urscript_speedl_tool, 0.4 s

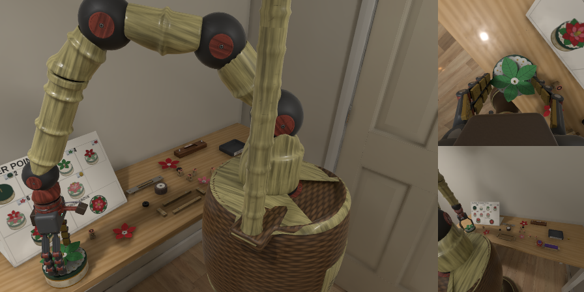R -422 732 664, 0 100 -1, -18 1 98, 98. Camera 1612, 2 47 88, 100 -4 0

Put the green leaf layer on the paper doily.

speedl(in_tool([0.000, 0.000, 0.026, 0.00, 0.00, 0.00]), a=5)
rq_move(84)
